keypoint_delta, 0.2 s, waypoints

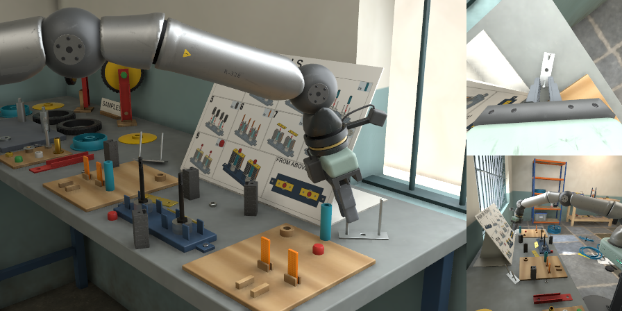R 188 391 913, 31 95 6, 17 1 -99, 15. Camera 1196, 0 30 95, 100 1 0

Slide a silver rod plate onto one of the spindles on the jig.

R500494501502500485497500515
